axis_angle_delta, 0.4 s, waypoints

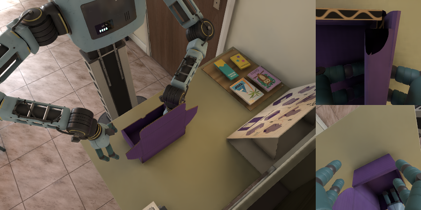R 396 -239 124, 2 22 -97, -88 48 9, 88, tips 19 -52 131, 19 52 131, -19 52 131, -19 -52 131. L 411 46 -13, 0 1 -100, 0 100 1, 3, tips 19 12 107, 19 -7 106, -19 -8 107, -19 11 107. Base. Camera 819 -288 938, -47 30 -83, 59 80 -5

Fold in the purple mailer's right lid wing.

right position: 5.4 -1.0 0.5; rotation: 0.05 -0.20 0.98 26.8; gripper: 8.8; thumb: 0.0 0.0 0.0; index: 0.0 0.0 0.0; middle: 0.0 0.0 0.0; ring: 0.0 0.0 0.0
left position: 0.0 0.0 -0.7; rotation: -0.22 0.95 -0.23 0.2; gripper: 0.0; thumb: 0.0 -0.9 -0.7; index: 0.0 1.4 -1.3; middle: 0.0 1.4 -1.2; ring: 0.0 -1.5 -1.3
base: 0.0 0.0 0.0
